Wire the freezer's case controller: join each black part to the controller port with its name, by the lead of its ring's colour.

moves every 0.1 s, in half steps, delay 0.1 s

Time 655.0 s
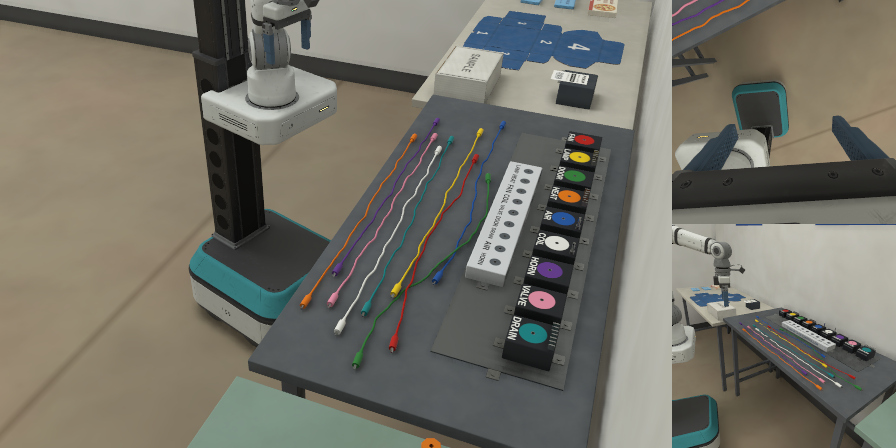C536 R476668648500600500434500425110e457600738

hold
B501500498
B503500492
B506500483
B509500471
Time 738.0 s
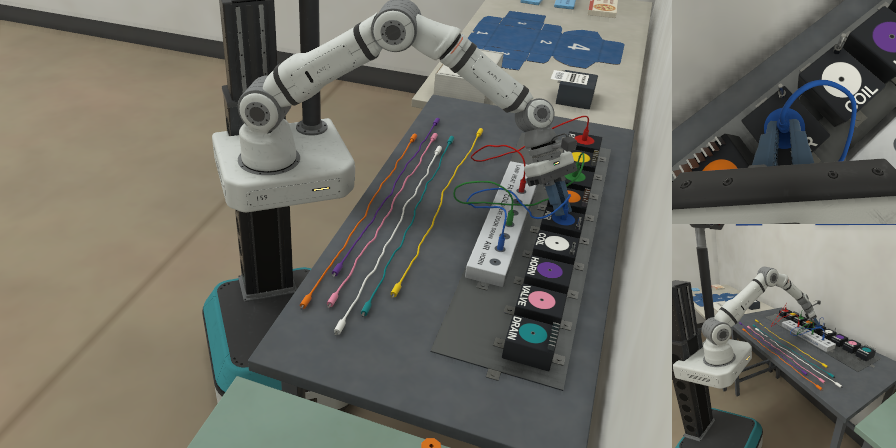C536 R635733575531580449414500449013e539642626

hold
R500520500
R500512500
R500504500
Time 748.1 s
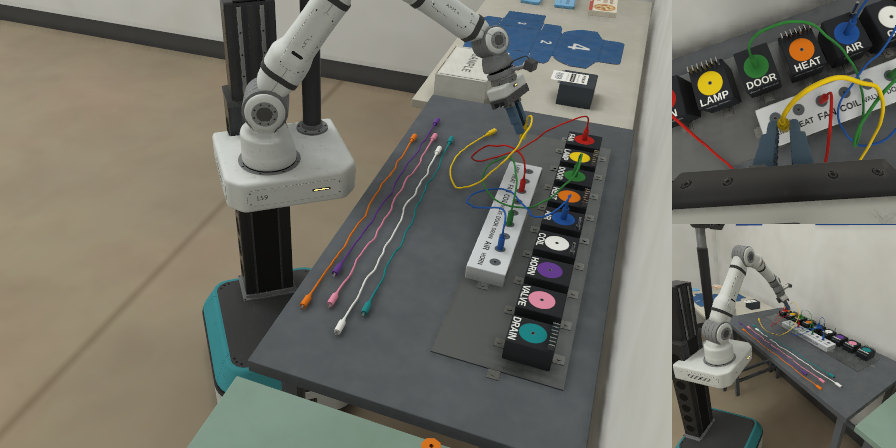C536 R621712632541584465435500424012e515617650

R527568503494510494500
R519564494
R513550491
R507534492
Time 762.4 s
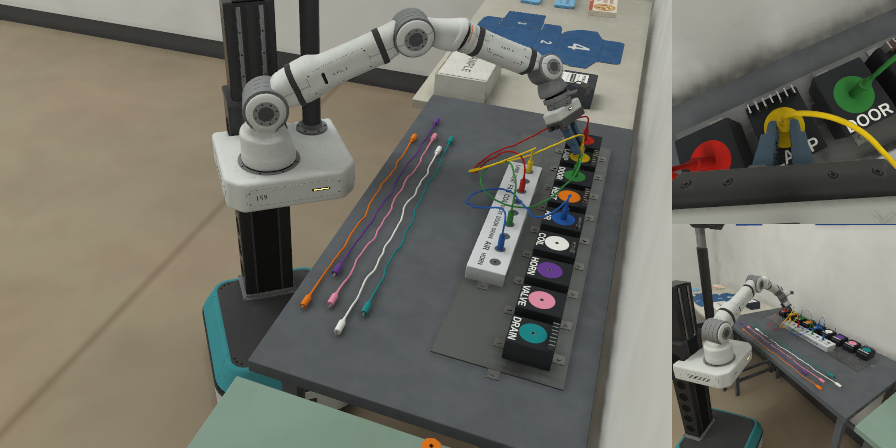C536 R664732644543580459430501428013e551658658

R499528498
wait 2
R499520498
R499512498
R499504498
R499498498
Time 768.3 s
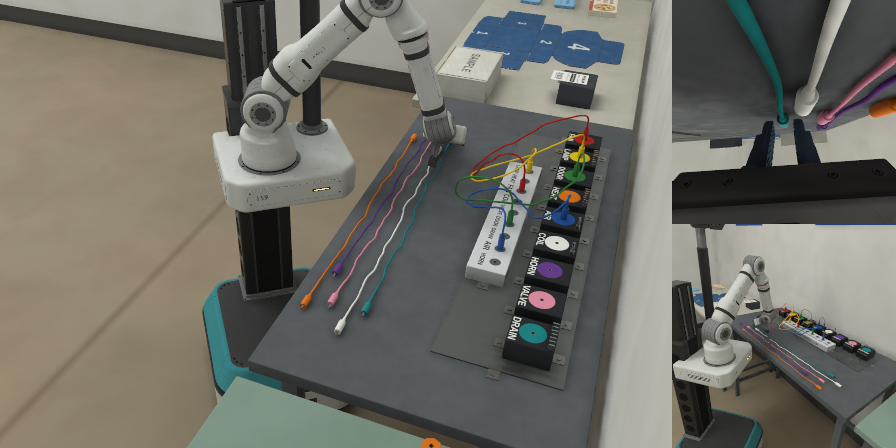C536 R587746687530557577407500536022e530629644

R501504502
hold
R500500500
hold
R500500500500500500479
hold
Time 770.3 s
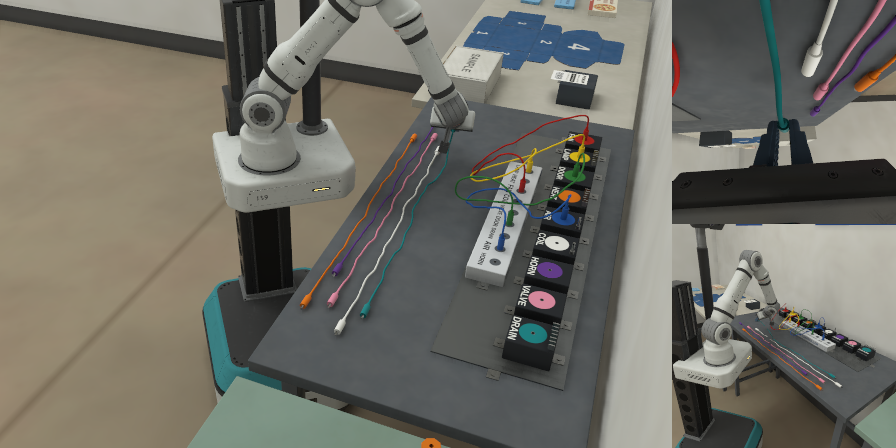C536 R587732679518565574403500523011e521621642

R503422396460452501500
R502428387458448498500
R503440384456444494500
R504456382457442492500
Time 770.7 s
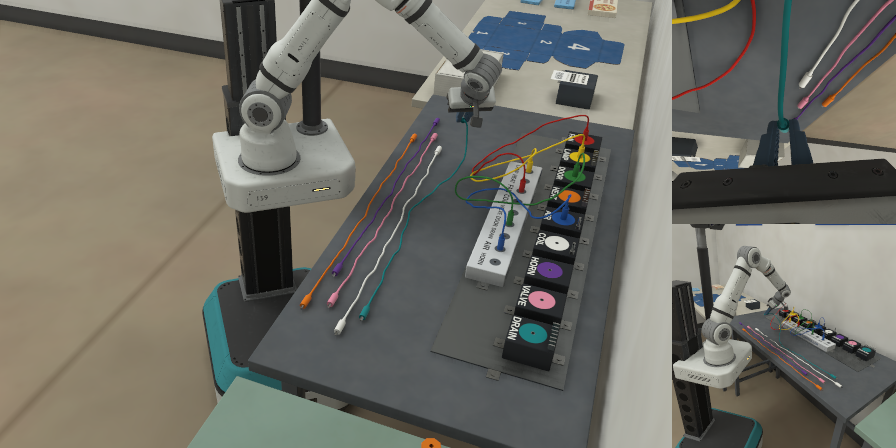C536 R587715658495583555401501489012e514617639

R502474378458442486500
R503488375460442481500
R504498375462440475500
R504502375462440473500
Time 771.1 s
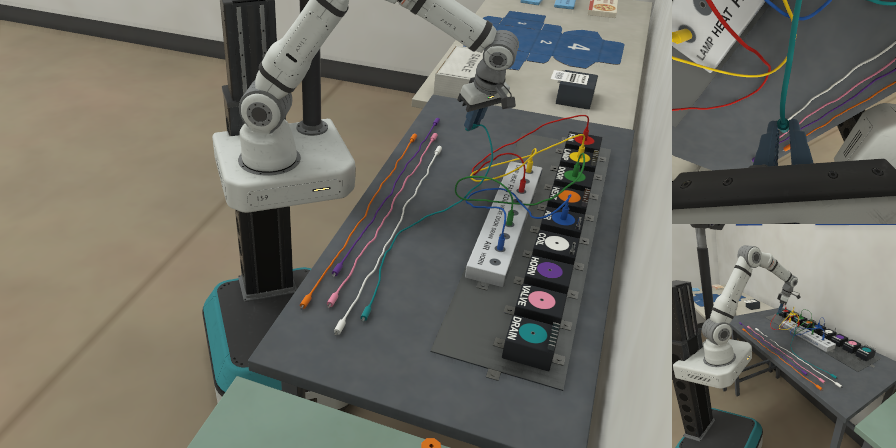C536 R588709632488597523414501449012e512616637

R503504373464440467500
R506502374469440464500
R505500376474440462500
R507500380479442461500
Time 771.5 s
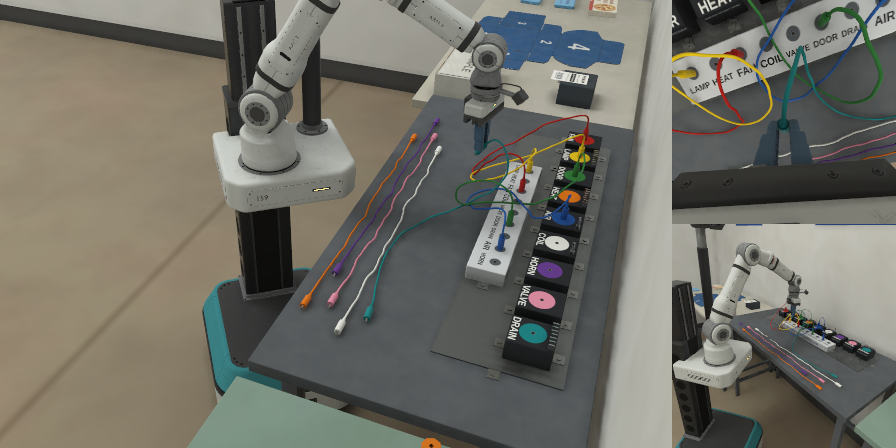C536 R589709605507600496444501417012e505612634

R507498387483448461500
R507498396489452463500
R506502403492456465500
R507508412494460469500
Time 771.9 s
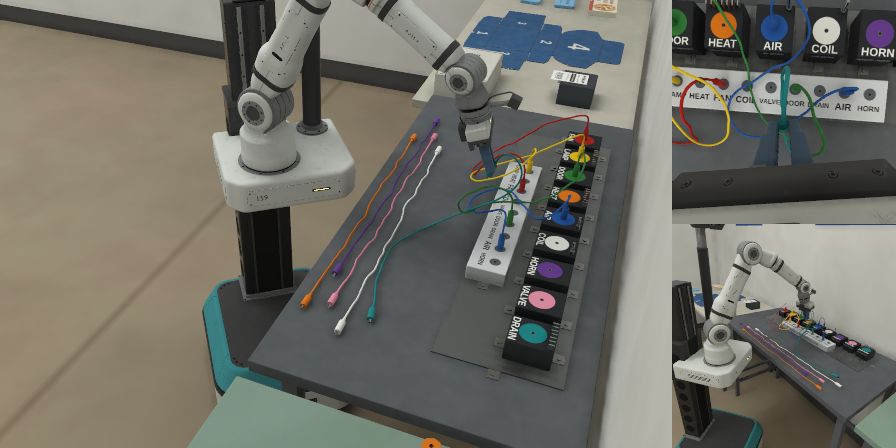C536 R591708581537593493480501402012e499611626

R513524427496466472500
R516542446497474479500
R520558466500482487500
R522568481501490493500
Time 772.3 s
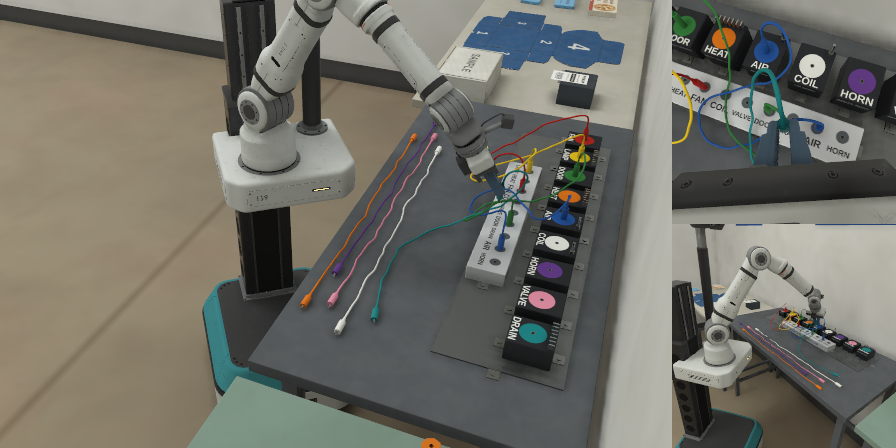C536 R594713565555583503505500400011e501616614

R519564494500496496500
R516554500
R511538503
R508524502
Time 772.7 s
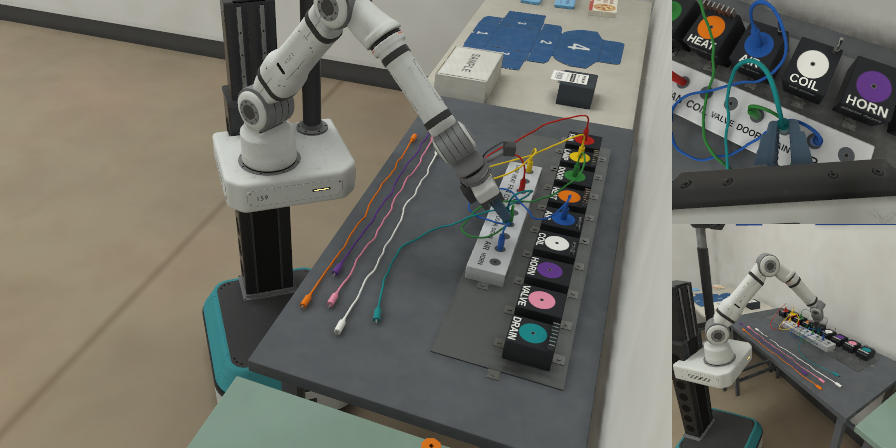C536 R598726562558581506510500400011e508623607

hold
hold
hold
R500502500
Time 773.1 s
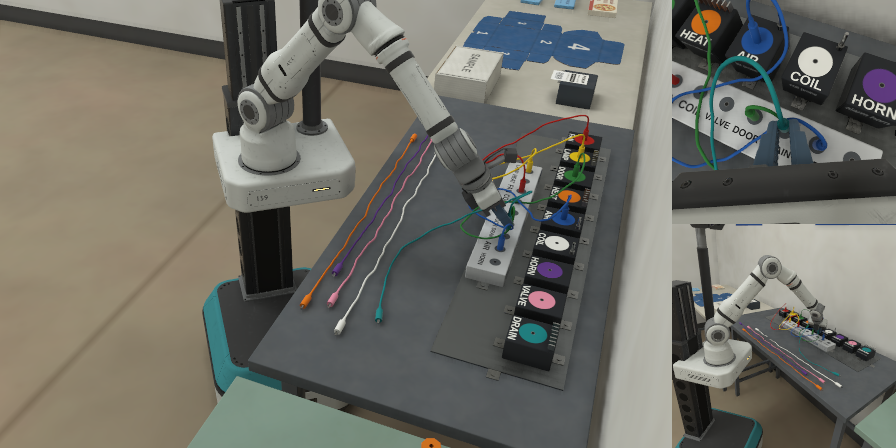C536 R599729563558581506510500400011e510624606

hold
hold
hold
hold
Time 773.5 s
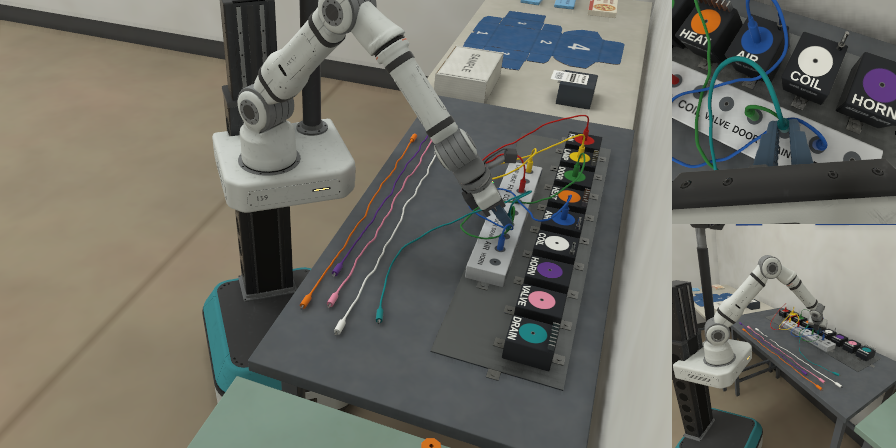C536 R599729563558581506510500400011e510624606

hold
R497502506
R492504511
R494508510
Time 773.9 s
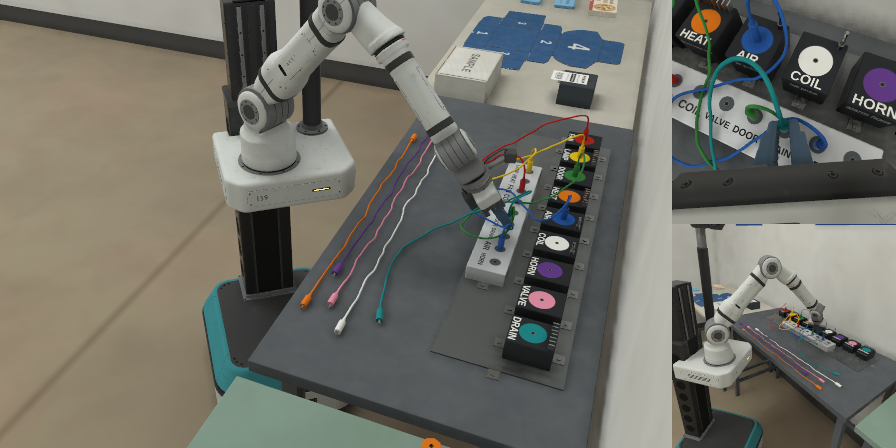C536 R599730563558581506510500400011e509624607

R497512504
R500514500
R500512500
R501506497
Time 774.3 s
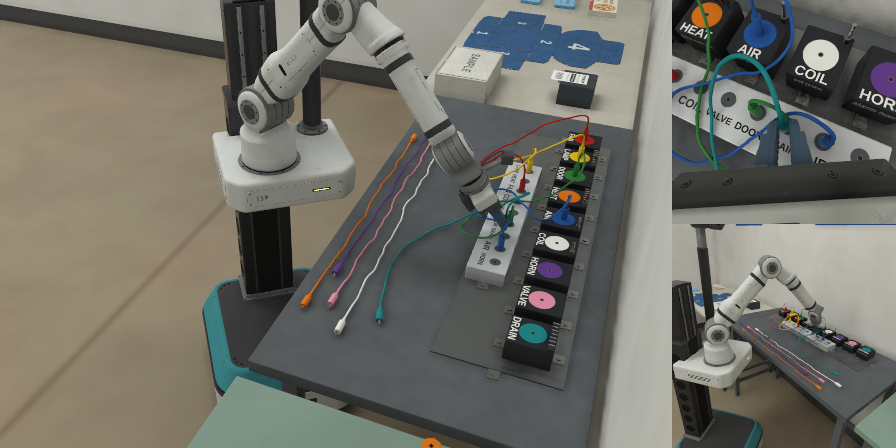C536 R598732564558581506510500400011e510624606

R504502495
R505500493
R505498493
R504498495
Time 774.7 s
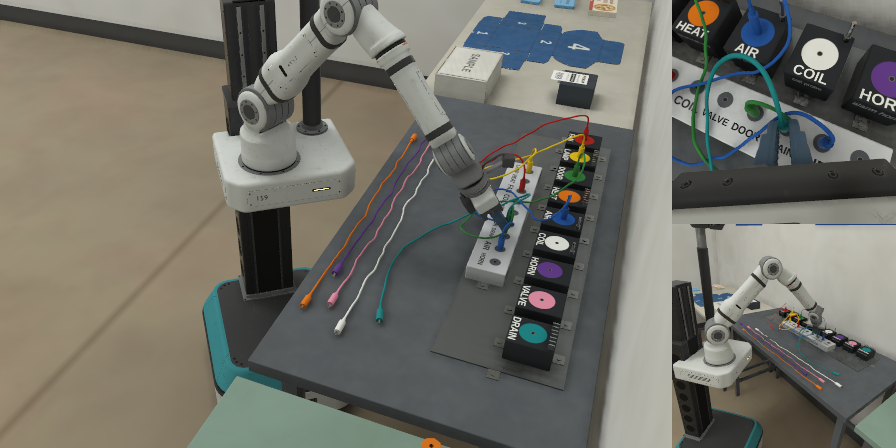C536 R599733563558581506510500400011e511626605

hold
hold
hold
R499502498
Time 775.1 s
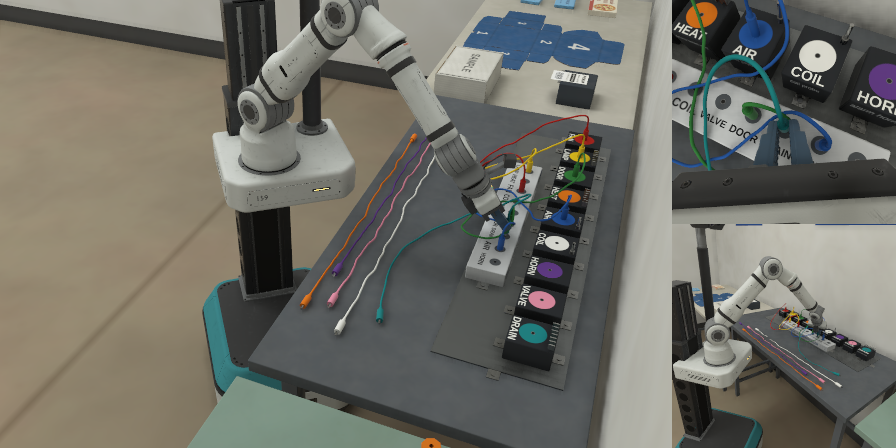C536 R599733563558581506510500400011e511626605

R499506498
R499512498
R500518500
R500524500
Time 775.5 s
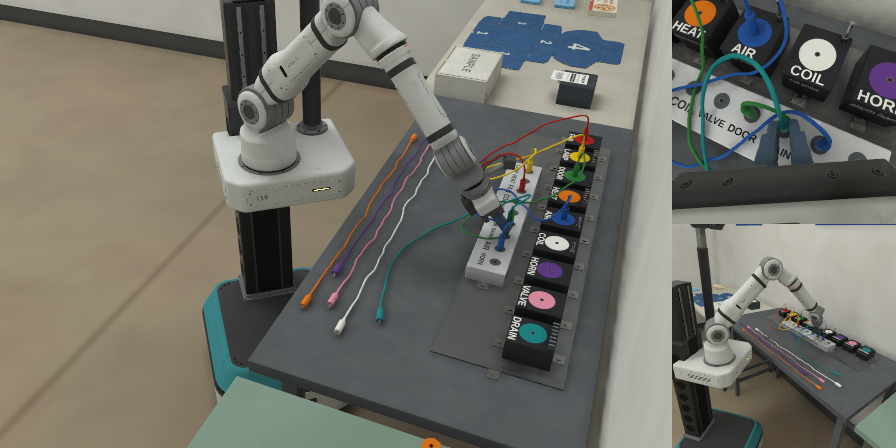C536 R599733563558581506510500401012e511626605

R500528500
R500528500
R500526500
R500526500500500504500
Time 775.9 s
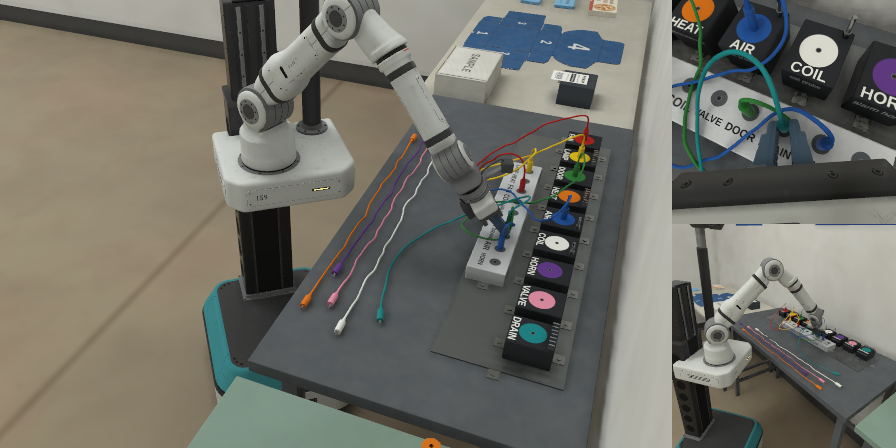C536 R599735563559580506510500401012e512627604

hold
hold
R500520500
R502512499
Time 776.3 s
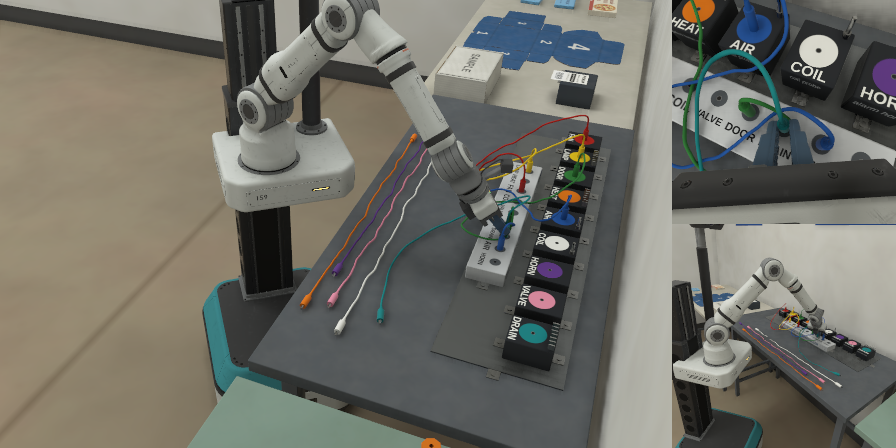C536 R599735563560580506510500401012e512627604

R502504499
R502498499
hold
R500498500
